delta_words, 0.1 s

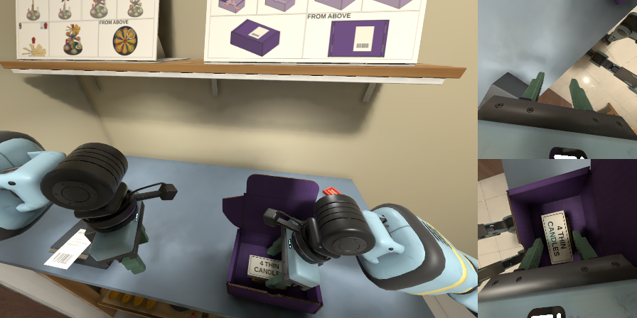R 79 421 171, -40 91 7, 18 0 98, 59. L -206 350 169, -2 100 0, 34 0 -94, 50. Base. Camera 466, 0 56 83, 100 0 0

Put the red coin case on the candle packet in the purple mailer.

R right 9 up 45 near 7 tipaway 0 L right 0 B500500500
